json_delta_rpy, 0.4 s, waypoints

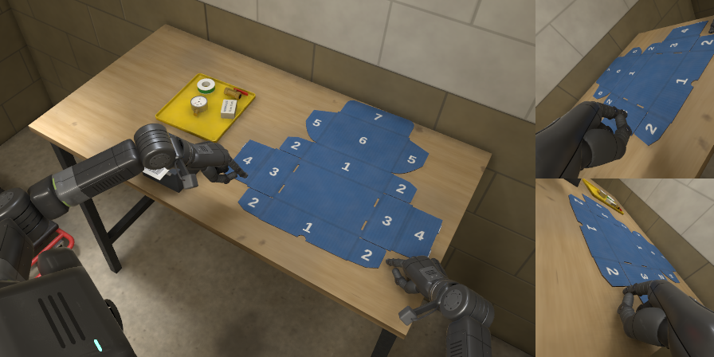R 622 -223 856, 14 16 -98, 65 73 22, 0, tips 33 78 95, 28 109 123, 5 40 64, -10 38 59, -22 38 54. L 570 239 966, 10 -5 -99, -91 39 -11, 0, tips 32 -78 94, 28 -106 124, 6 -40 64, -9 -38 59, -22 -37 55. Base. Camera 5 -254 1870, 54 35 -77, 54 -84 0

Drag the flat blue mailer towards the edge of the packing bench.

{"right": {"position": {"x": -0.4, "y": 0.1, "z": -2.6}, "rotation": {"roll": -0.3, "pitch": 0.4, "yaw": 0.0}, "thumb": {"thumb_x": -0.1, "thumb_y": -0.1, "thumb_z": 0.0}, "index": {"index_x": 1.1, "index_y": 2.2, "index_z": -4.5}, "middle": {"middle_x": 0.0, "middle_y": 0.0, "middle_z": -0.1}, "ring": {"ring_x": 0.0, "ring_y": 0.1, "ring_z": 0.2}, "little": {"little_x": 0.2, "little_y": 0.0, "little_z": 0.0}}, "left": {"position": {"x": 12.8, "y": 42.7, "z": -84.3}, "rotation": {"roll": -0.4, "pitch": -1.6, "yaw": -5.5}, "thumb": {"thumb_x": -0.1, "thumb_y": -0.2, "thumb_z": -0.3}, "index": {"index_x": 0.3, "index_y": -4.7, "index_z": -2.7}, "middle": {"middle_x": 0.1, "middle_y": -0.5, "middle_z": -0.3}, "ring": {"ring_x": 0.0, "ring_y": 0.0, "ring_z": -0.1}, "little": {"little_x": -0.7, "little_y": 0.0, "little_z": 0.7}}, "base": {"forward": 0.0, "left": 0.2, "turn_left": 0.0}}
